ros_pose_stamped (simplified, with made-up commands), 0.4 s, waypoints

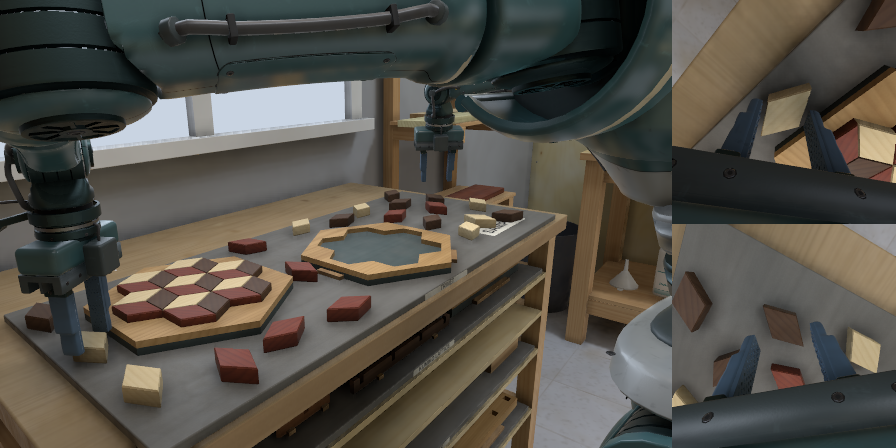R 649 -346 83, 13 -11 -99, -64 -77 1, 51. L 427 499 41, 1 0 -100, 71 -71 1, 43. Base. Camera -160 575 314, 77 -58 -28, -61 -80 -2
right_pose: {position: {x: 0.6489, y: -0.3457, z: 0.0830}, orientation: {x: 0.938, y: -0.336, z: 0.080, w: 0.032}}
right_gripper: {position: 0.0513}
left_pose: {position: {x: 0.4274, y: 0.4991, z: 0.0409}, orientation: {x: 0.924, y: 0.382, z: 0.003, w: 0.002}}
left_gripper: {position: 0.0432}
base: {forward: 0.0000, left: 0.0000, turn_left: 0.000}

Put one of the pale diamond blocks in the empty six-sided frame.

right_pose: {position: {x: 0.6489, y: -0.3458, z: 0.0829}, orientation: {x: 0.938, y: -0.336, z: 0.079, w: 0.032}}
left_pose: {position: {x: 0.4274, y: 0.4991, z: 0.0389}, orientation: {x: 0.924, y: 0.382, z: 0.004, w: 0.002}}
